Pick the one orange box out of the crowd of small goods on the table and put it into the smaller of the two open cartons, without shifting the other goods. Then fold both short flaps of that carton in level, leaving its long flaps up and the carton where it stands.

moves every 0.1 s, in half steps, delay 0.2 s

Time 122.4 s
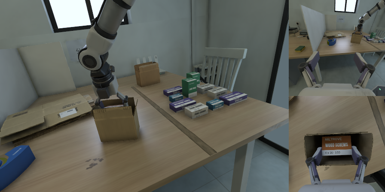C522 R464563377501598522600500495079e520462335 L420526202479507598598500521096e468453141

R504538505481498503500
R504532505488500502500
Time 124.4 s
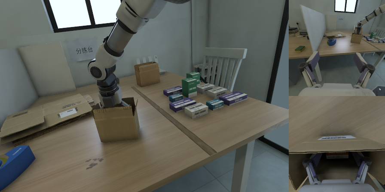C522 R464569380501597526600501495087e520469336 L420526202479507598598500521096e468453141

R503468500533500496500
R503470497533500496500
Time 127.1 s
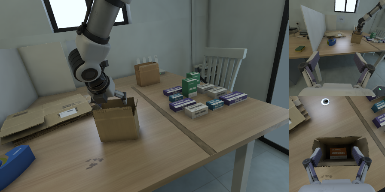C522 R461551380503579562600500496087e516456324 L420526202479507598598500521096e468453141

R458508506
R477524501
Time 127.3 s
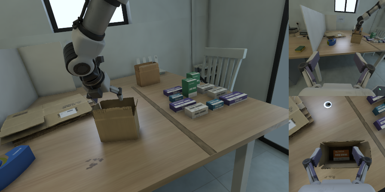C522 R456550381503579562600500495087e515460324 L420526202479507598598500521096e468453141

R503528500501498502500
R526518500
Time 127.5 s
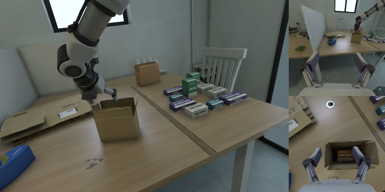C522 R453552381503579562600500495087e515467323 L420527202479507598598500521096e468453141

R536508499
R537504498
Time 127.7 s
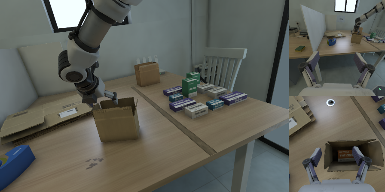C522 R455555381502578562600500496087e515466324 L420526202479507598598500521096e468453141

R536510499
R531516500
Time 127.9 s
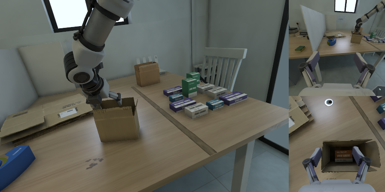C522 R459555381502578562600500496087e515463324 L420526202479507598598500521096e468453141

R526522500
R518522500
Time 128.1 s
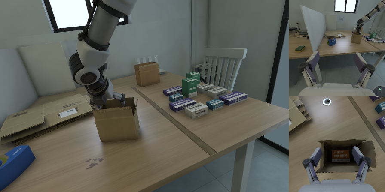C522 R462557381502578562600501496087e516461325 L420526202479507598598500521096e468453141

R516516500
R513486500
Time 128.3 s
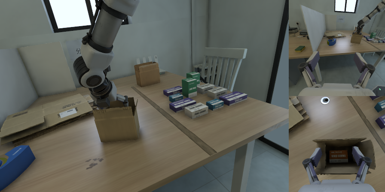C522 R464560381502578562600500496087e516462325 L420526202479507598598500521096e468453141

R516456500
R524444498
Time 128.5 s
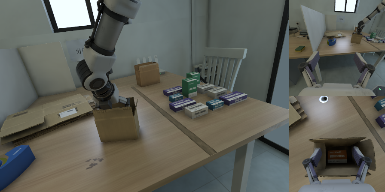C522 R465558381502578562600500496087e516460325 L420526203479507598598500521096e468453141

R537448498
R551468499
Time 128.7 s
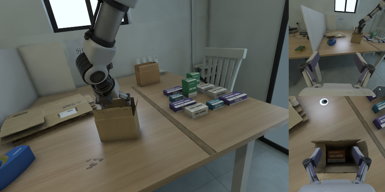C522 R468552381502578562600501497087e517453326 L420526202479507598598500521096e468453141

R557492500
R547516500
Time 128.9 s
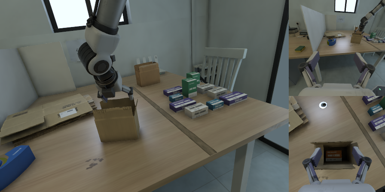C522 R473549380501578562600501497087e519447326 L420526202479507598598500521096e468453141

R528530500
R504528502
